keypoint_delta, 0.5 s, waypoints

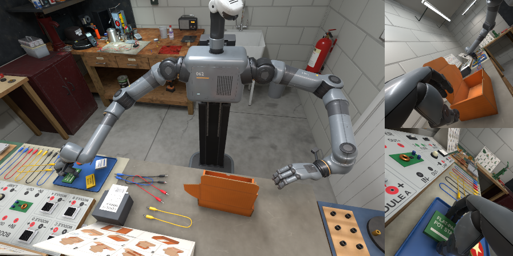R -668 812 512, 0 100 0, -97 0 23, 50, tips 16 12 124, 26 79 125, 6 79 124, -13 40 62. L 325 685 378, -58 81 -10, 79 59 15, 35, tips 17 -21 123, 26 -72 124, 6 -73 124, -15 -73 121. Base. Camera 831, -3 70 71, 100 4 0

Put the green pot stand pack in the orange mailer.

R500460500486500504514500496t501517498i499490499m500491498r500500497 L499500500497498500504504501t500500500i500500500m500500500r500499500 B500500500
